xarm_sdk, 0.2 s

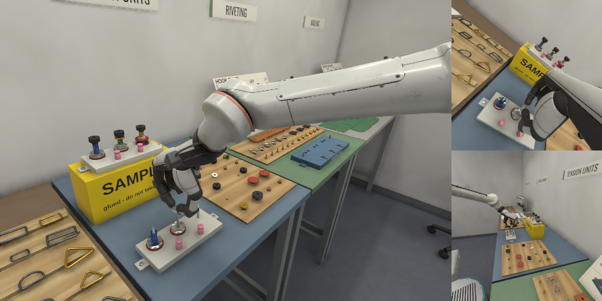R 654 -16 71, 0 0 -100, 96 -29 0, 3, tips 24 47 155, 26 81 157, 9 63 92, -14 59 83, -31 58 75. Camera 369 363 441, 37 -83 -42, -90 -43 5
arm.set_servo_cartesian([654.4, -16.4, 71.1, -180.0, 0.0, 73.4])
arm.set_gripper_position(21)
arm.move_thumb(24.3, 47.2, 155.0)
arm.move_index(26.2, 80.9, 157.2)
arm.move_middle(9.3, 62.7, 92.4)
arm.move_ring(-14.4, 59.1, 83.3)
arm.move_little(-30.6, 58.1, 75.0)

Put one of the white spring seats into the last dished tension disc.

arm.set_servo_cartesian([653.8, -16.9, 65.3, -177.6, -1.7, 73.3])
arm.set_gripper_position(0)
arm.move_thumb(24.9, 52.2, 152.9)
arm.move_index(26.9, 76.1, 155.0)
arm.move_middle(9.3, 62.8, 92.3)
arm.move_ring(-14.8, 59.5, 83.3)
arm.move_little(-29.8, 57.4, 75.3)
